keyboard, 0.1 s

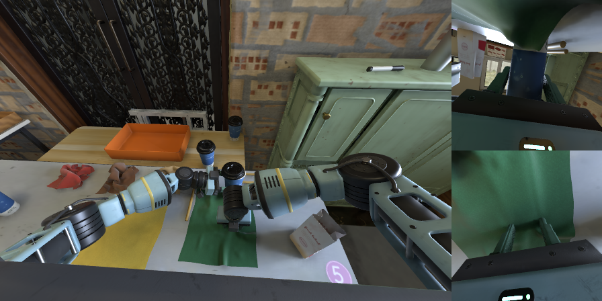R 27 616 207, 0 100 2, 100 0 -7, 50. L 36 550 360, 96 27 10, -11 2 99, 65. Base. Head 3 45. Camera 629, 0 71 71, 100 0 0

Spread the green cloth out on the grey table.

L> x7
